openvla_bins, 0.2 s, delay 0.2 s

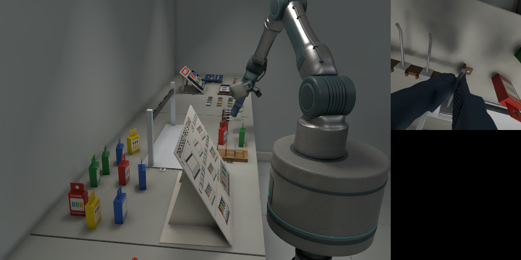R 182 -78 1702, -37 85 37, -13 34 -93, 3. Base. Camera 611, 1 -94 -34

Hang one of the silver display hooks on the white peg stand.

105 116 99 128 128 128 0 128 128 128
